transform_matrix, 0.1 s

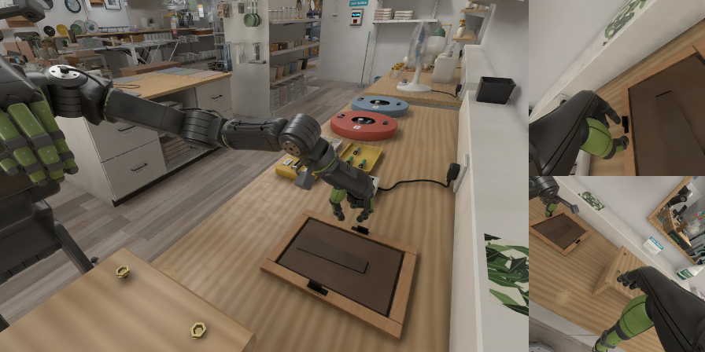R 358 41 289, 0 0 -100, 100 0 0, 96, tips 15 -12 123, 21 106 124, 4 106 125, -13 107 122, -28 104 102. L 685 417 59, 3 16 -99, -94 -32 -8, 13, tips 15 -27 125, 15 -66 126, 6 -43 74, -10 -40 66, -22 -39 60. Camera 774 -61 440, -47 71 -52, 84 54 -2
right matrix: -0.001 1.000 -0.001 0.358 1.000 0.001 -0.001 0.041 -0.001 -0.001 -1.000 0.289; gripper: 0.096; thumb: 0.015 -0.012 0.123; index: 0.021 0.106 0.124; middle: 0.004 0.106 0.125; ring: -0.013 0.107 0.122; little: -0.028 0.104 0.102
left matrix: 0.327 -0.944 0.030 0.685 -0.934 -0.319 0.161 0.417 -0.143 -0.081 -0.986 0.059; gripper: 0.013; thumb: 0.015 -0.027 0.125; index: 0.015 -0.066 0.126; middle: 0.006 -0.043 0.074; ring: -0.010 -0.040 0.066; little: -0.022 -0.039 0.060

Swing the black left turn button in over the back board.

right matrix: 0.000 1.000 -0.003 0.359 1.000 0.000 -0.001 0.041 -0.001 -0.003 -1.000 0.289
left matrix: 0.367 -0.930 0.016 0.693 -0.913 -0.356 0.199 0.438 -0.180 -0.087 -0.980 0.052; gripper: 0.012; index: 0.016 -0.066 0.125; middle: 0.006 -0.043 0.075; little: -0.021 -0.039 0.060
